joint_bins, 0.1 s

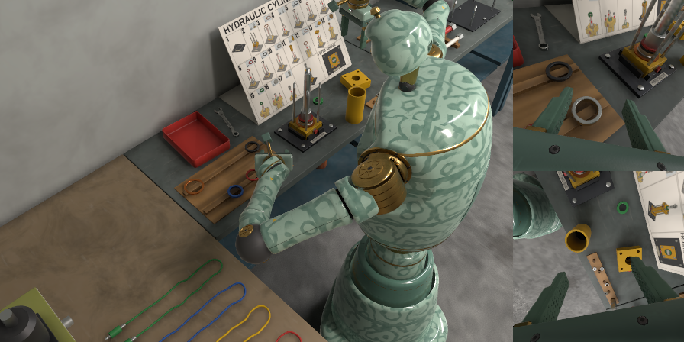R joints 96 92 -58 127 -131 148 103, 305 -409 298, 1 1 -100, 83 -56 0, 80. L joints 70 37 -95 116 40 -28 -141, 434 -38 78, 30 -81 -50, -93 -36 1, 64. Torso joints 309. Base. Camera -11 1058 1271, 29 -62 -73, -92 -39 -4

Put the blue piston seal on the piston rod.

128 128 128 128 128 128 128 184 144 137 110 123 136 151 114 148 128 128 128 128
